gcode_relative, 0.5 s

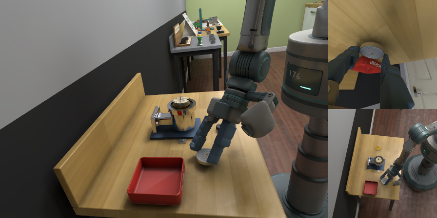R 624 204 37, 57 27 -77, -28 95 13, 56. Base. Camera 797 567 389, -18 -88 -45, -96 26 -14

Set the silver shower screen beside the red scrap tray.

G91 G1 X-0.9 Y0.7 Z-14.9 A0.0 B0.0 C0.0 S50.4
